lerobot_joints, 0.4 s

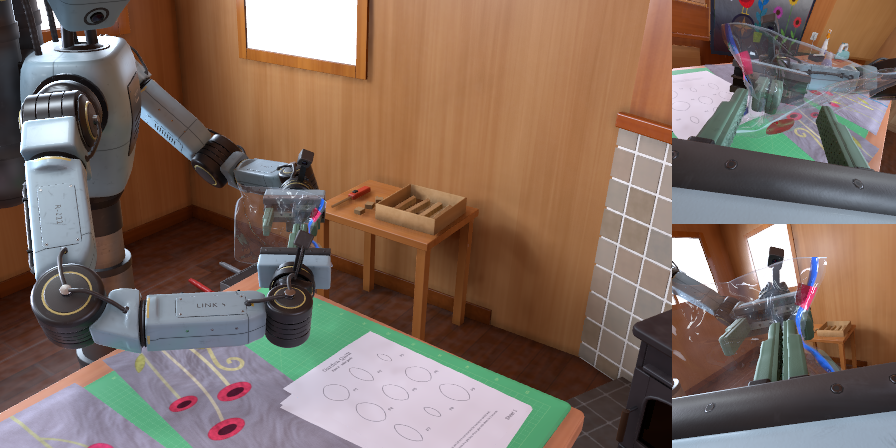R joints 5 55 -8 88 -24 78 -96, 398 -307 157, 17 97 18, 98 -18 1, 2. L joints 44 -9 -59 70 -69 41 -73, 383 -287 157, -16 -99 0, -99 16 -1, 70. Torso joints 310. Camera 311 -1371 661, 13 90 -42, 99 -13 1
{"right_j1.pos": 4.9, "right_j2.pos": 54.8, "right_j3.pos": -8.1, "right_j4.pos": 88.0, "right_j5.pos": -23.9, "right_j6.pos": 77.7, "right_j7.pos": -95.7, "right_grip.pos": 2, "left_j1.pos": 44.4, "left_j2.pos": -8.7, "left_j3.pos": -58.6, "left_j4.pos": 70.2, "left_j5.pos": -69.5, "left_j6.pos": 41.2, "left_j7.pos": -73.5, "left_grip.pos": 63, "t1.pos": 310.4}

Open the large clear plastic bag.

{"right_j1.pos": 5.5, "right_j2.pos": 54.5, "right_j3.pos": -8.6, "right_j4.pos": 87.7, "right_j5.pos": -24.1, "right_j6.pos": 78.0, "right_j7.pos": -95.5, "right_grip.pos": 0, "left_j1.pos": 45.4, "left_j2.pos": -10.6, "left_j3.pos": -57.6, "left_j4.pos": 66.3, "left_j5.pos": -68.4, "left_j6.pos": 42.7, "left_j7.pos": -75.6, "left_grip.pos": 46, "t1.pos": 310.4}
